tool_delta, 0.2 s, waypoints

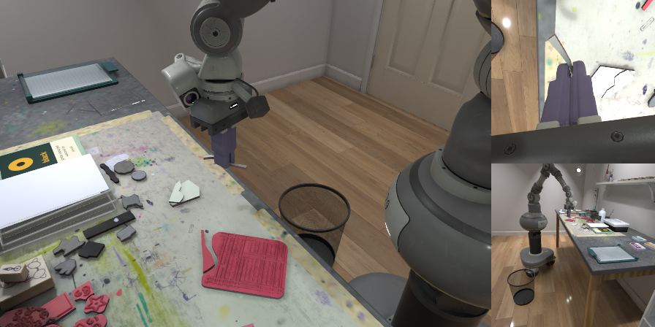R -40 369 534, 0 100 0, -65 -1 -76, 3. Camera 1215, -1 58 81, 100 1 0

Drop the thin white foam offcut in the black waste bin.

R477352546501501505498
